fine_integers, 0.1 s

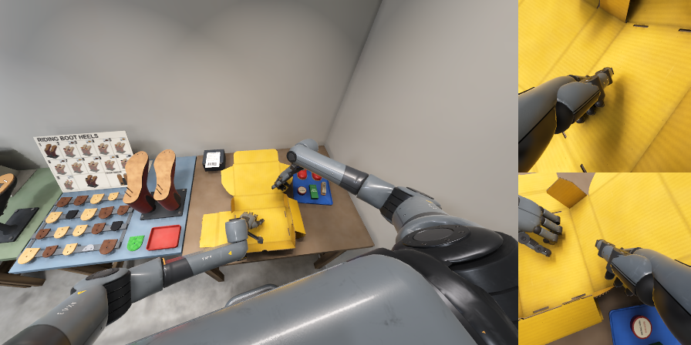R 480 -281 134, -58 -4 -82, 70 49 -52, 0, tips 67 95 80, 27 82 105, 6 85 111, -16 79 105. L 406 -62 8, -12 9 -99, -84 52 15, 0, tips 67 -95 79, 27 -81 105, 6 -83 110, -16 -79 105. Base. Head -17 52. Camera 117 -21 805, 59 -19 -78, -30 -95 0
47959,-28056,13390,-12980,-22443,4665,0,6688,9527,7957,2728,8152,10509,560,8491,11069,-1581,7917,10522,40568,-6183,765,14898,-26905,-2114,0,6656,-9480,7940,2724,-8101,10488,560,-8330,10956,-1579,-7899,10548,0,0,0,-3013,9017

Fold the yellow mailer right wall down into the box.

47991,-28373,12796,-11766,-23043,5182,0,6688,9526,7961,2691,8145,10504,560,8562,11145,-1627,7901,10518,40409,-6026,-478,14668,-26634,-2671,0,6656,-9477,7943,2730,-8061,10452,560,-10062,11500,-1601,-7963,10587,4,-1,1,-2984,9003
